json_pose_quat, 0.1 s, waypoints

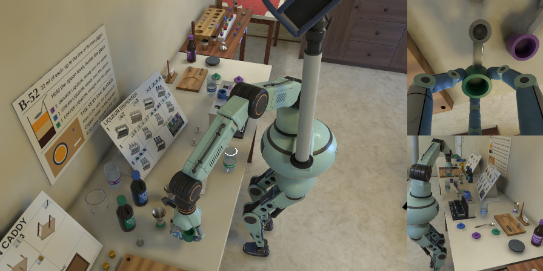R 251 613 75, -1 0 -100, -76 -65 1, 36, tips 0 -24 145, 24 14 146, -23 13 145. Base. Camera 43 1186 1094, 19 -71 -68, -96 -27 0
{"arm": {"position": [0.251, 0.613, 0.075], "rotation": [0.002, 0.909, -0.417, -0.004], "gripper": 0.036, "thumb": [0.000, -0.024, 0.145], "index": [0.024, 0.014, 0.146], "middle": [-0.023, 0.013, 0.145]}, "base": [0.000, 0.000, 0.000]}

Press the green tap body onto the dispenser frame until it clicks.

{"arm": {"position": [0.248, 0.543, 0.125], "rotation": [0.001, 0.833, -0.553, -0.002], "gripper": 0.022, "thumb": [0.000, 0.004, 0.130], "index": [-0.013, -0.007, 0.119], "middle": [0.014, -0.006, 0.121]}}
